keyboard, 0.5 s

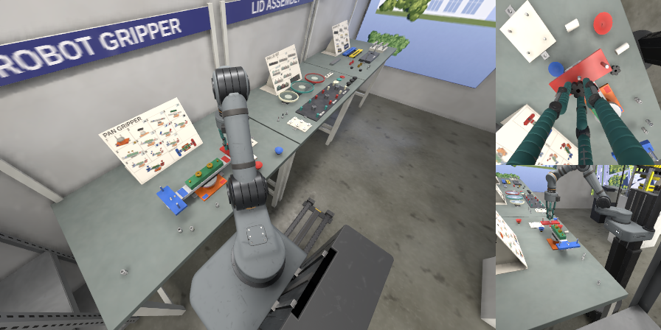R -92 645 665, 0 100 0, 84 0 -54, 28. Base. Camera 793, 0 77 64, 100 0 0

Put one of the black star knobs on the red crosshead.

> d9 f16 w1 x11
